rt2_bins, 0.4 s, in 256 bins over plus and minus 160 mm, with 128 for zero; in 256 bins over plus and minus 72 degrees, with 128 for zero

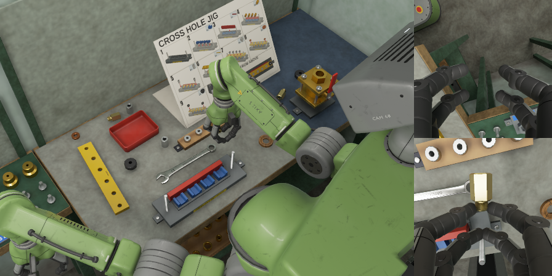R 548 -106 96, 1 -1 -100, -19 -98 1, 10, tips 18 -14 146, 18 12 146, -18 4 146, -18 -6 146. L 477 487 133, 0 0 -100, 40 92 0, 35, tips 18 26 147, 18 -25 146, -18 -26 146, -18 25 146. Base. Camera -101 474 1210, 48 -38 -79, -62 -79 1

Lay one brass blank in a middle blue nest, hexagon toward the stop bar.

0 73 191 126 128 128 141 255 128 128 128 128 128 128 128 128 128 128 128 128 128 128 128 128 128 128 184 128 128 128 128 128 128 128 128 128 128 128 128 128 128 128
